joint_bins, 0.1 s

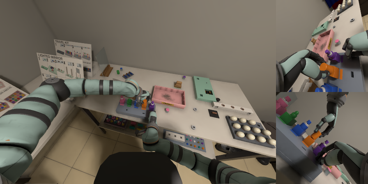R joints 14 21 -61 114 -20 -105 113, 397 -94 53, 56 -15 -82, 79 -21 58, 0, tips 13 44 102, 22 39 103, 4 36 100. L joints 78 33 -83 96 70 -52 49, 466 -44 109, 0 1 -100, -58 82 0, 20, tips 13 -24 105, 20 -57 105, 5 -56 105. Torso joints 292. Base. Head 0 45. Camera 112 1 617, 65 0 -76, 0 -100 0

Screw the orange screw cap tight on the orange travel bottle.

128 128 128 128 128 128 128 0 128 128 128 128 128 128 128 128 128 127 126 131 115 171 129 61 16 128 128 128 128 128 128 128 128 128 128 128 128 128 128 128
